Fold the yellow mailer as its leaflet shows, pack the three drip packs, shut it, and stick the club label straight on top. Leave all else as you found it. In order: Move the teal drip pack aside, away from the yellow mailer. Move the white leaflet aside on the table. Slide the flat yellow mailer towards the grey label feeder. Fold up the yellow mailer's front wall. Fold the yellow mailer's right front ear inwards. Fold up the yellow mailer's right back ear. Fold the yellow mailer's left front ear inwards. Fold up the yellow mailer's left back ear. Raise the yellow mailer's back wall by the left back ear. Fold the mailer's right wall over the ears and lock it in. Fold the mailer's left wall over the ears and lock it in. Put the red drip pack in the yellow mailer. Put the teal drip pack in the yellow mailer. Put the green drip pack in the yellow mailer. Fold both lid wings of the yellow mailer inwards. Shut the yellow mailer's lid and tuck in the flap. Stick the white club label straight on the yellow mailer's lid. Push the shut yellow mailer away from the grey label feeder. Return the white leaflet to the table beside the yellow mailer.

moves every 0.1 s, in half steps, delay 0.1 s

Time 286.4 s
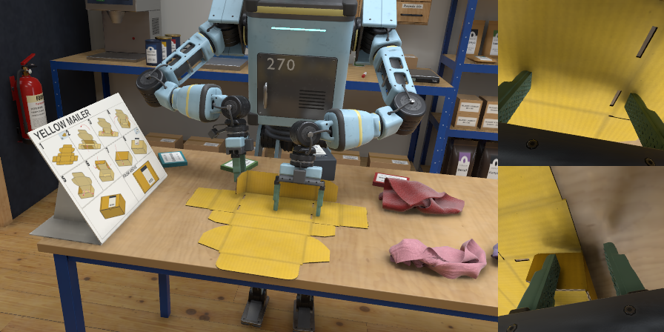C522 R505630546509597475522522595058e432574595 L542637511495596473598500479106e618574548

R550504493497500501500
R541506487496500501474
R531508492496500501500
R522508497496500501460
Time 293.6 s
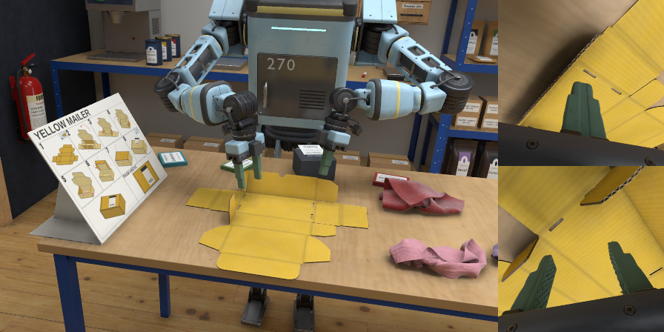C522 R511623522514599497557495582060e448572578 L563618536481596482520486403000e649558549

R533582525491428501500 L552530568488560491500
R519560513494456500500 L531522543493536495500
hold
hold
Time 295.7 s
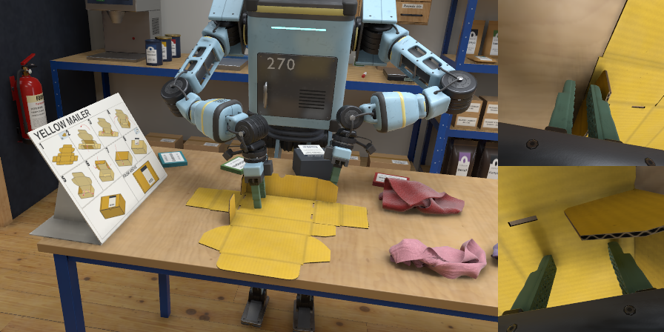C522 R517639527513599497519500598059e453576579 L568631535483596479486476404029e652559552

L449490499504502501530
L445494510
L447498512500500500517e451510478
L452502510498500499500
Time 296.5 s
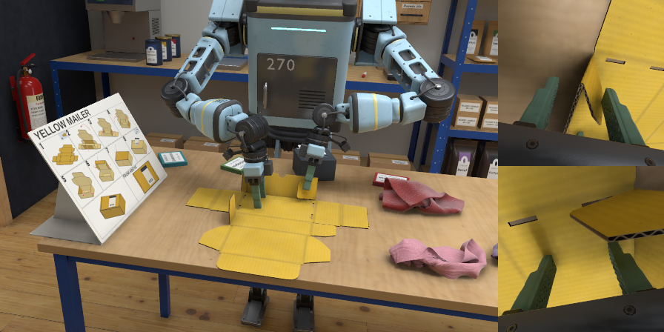C522 R517639527513599497519500598059e453576579 L550631537482596477486475404035e636564546

L491504490500500500473
hold
hold
hold
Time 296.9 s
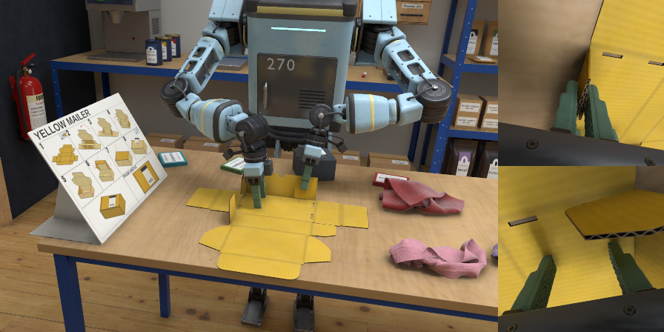C522 R518639527513599497519500598059e453576579 L549631536482595476486473405009e635565546

L501504504502502501521
L501502504
L507494498504500499530
L531482490509496499500
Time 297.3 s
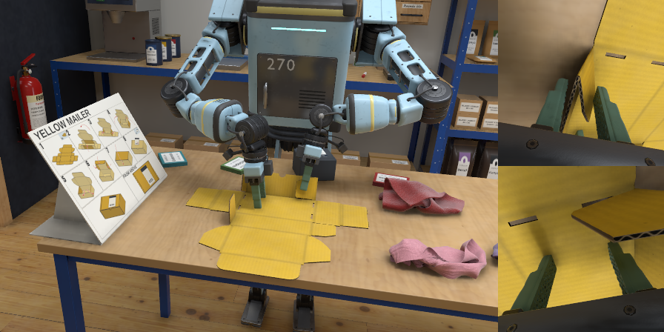C522 R518639527513599497519500598059e453576579 L550631536482596477486475404044e635564546

L561472484513490498508
L584470475520472499500
L589476466524450498460e563468519
L559490443520430499460e527482508
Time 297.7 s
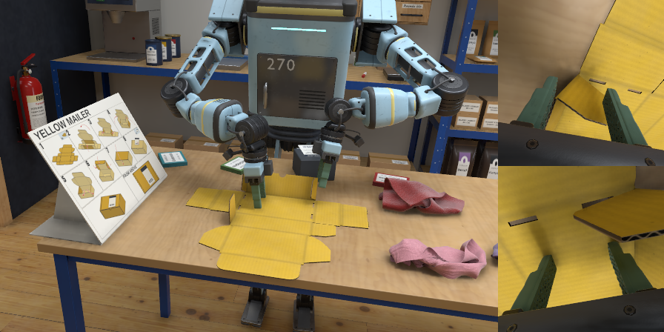C522 R518639527513599497519500598059e453576579 L566625532486598487507488401052e648558549

L526502422514420497460e488500493
L511510412514416497463e467510486
L507512411514416497500e461510484
L509510412512416496500e457508484
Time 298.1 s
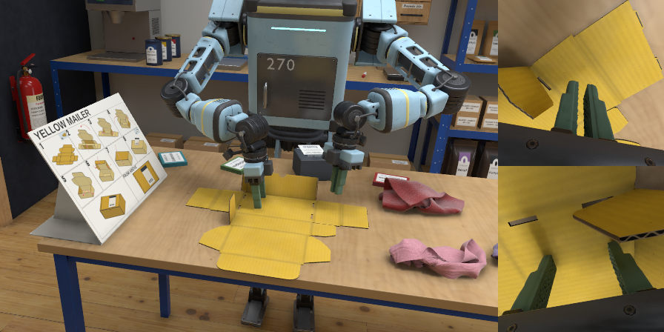C522 R518639527514599497519500598059e453576579 L570626514495600492563497422000e644559547

L509510412510414495500e451508482
L506510413510416497500e447506483
L506510419511422498500e446504485
L504504448507452498500
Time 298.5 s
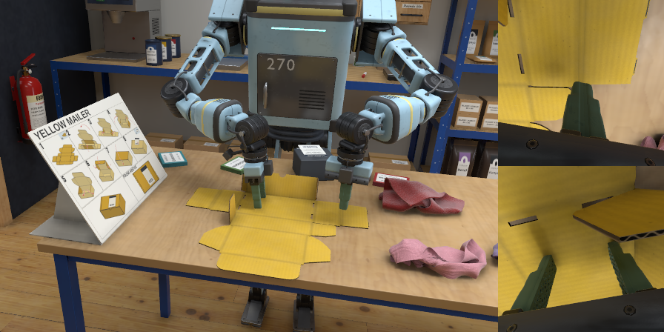C522 R518639527513599497519500598059e453576579 L572627496499600499597500475000e632560543

hold
L501504498498498499500
hold
L501502498
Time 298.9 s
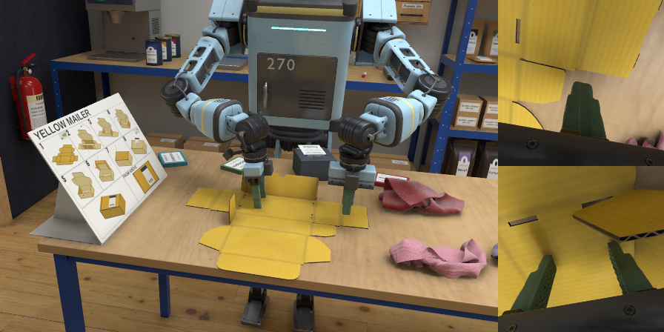C522 R518639527513599497519500598059e453576579 L572628494500600500598500482000e631560543

hold
hold
L499502496
hold
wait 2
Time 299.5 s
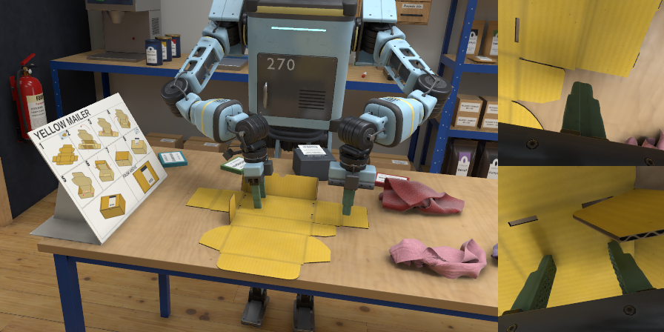C522 R518639527514599497519500598059e453576579 L572628494500600500598500482000e630560542

L494532481500502500500
L486562467
L487564476
L488546491
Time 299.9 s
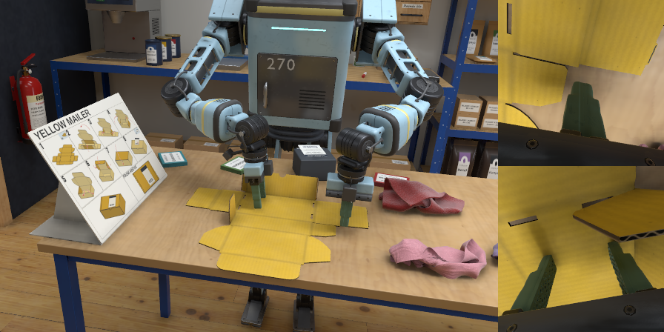C522 R518639527513599497519500598059e453576579 L570636490500600500598500481000e625563542

L483526500
L475512504
L473510503
L480506503
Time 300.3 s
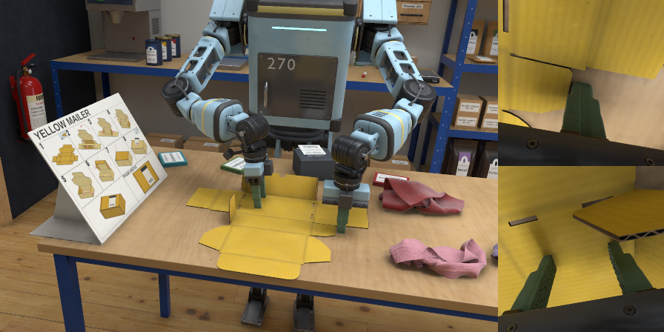C522 R518639527513599497519500598059e453576579 L568639490501600499598499482000e620565543

L487502502
L489498502
L489492502
L487484502502502505500
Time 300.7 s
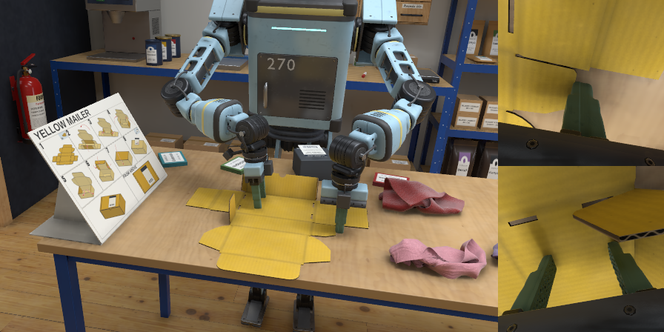C522 R518639527513599497519500598059e453576579 L568638490501600499598499481000e620564542

L484478503504502512500
L483474505505500521500
L479474505507500532500
L473474505508502537500e533502508
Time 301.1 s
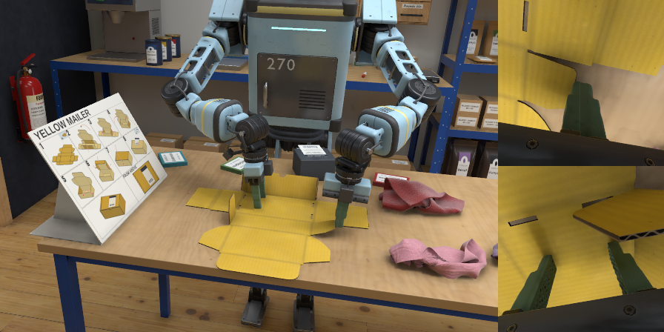C522 R517639527513599497519500598059e453576579 L567633490488599502598512481000e625564543

L465476509505502532500e519502505
L458480510504500523500e506504502
L449490511503500514500
L452494508502500505500
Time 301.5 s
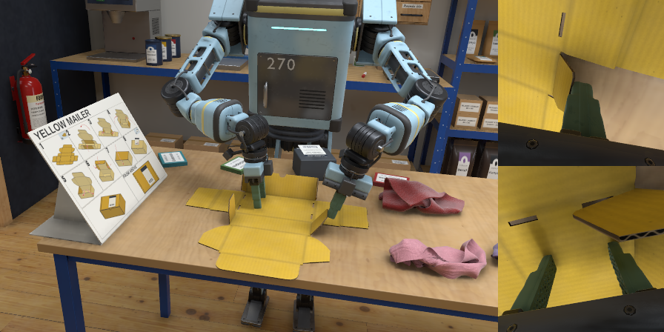C522 R517639527513599497520500598059e453576579 L559628492472596505594529482000e627564544

L450496507502500505500
L450504507501500509500
L452516508502500511500
L457526508504500512500
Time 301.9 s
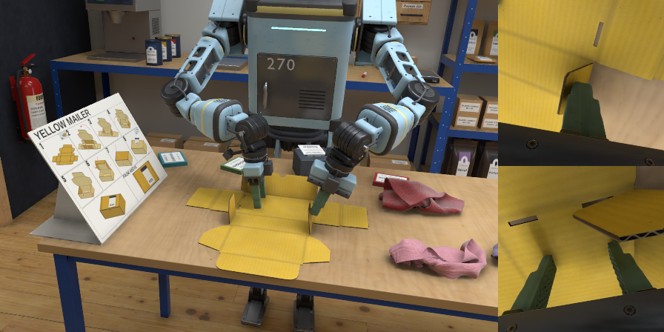C522 R517639527513599497520500598059e453576579 L549629494466594506592534482000e621566544

L464534506503500516500
L471538504503500516500
L474534495503500510500
L479520488
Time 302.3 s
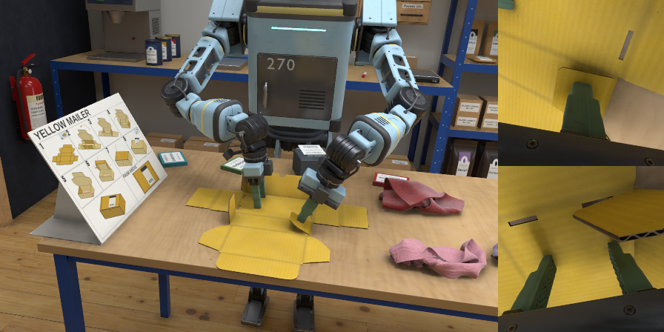C522 R517639527513599497520500598059e453576579 L542636494457590509588543483000e616571545

L505482493497500486500
L533450502494500470500
L546430497492500463500e525444473
L541438494492506463540
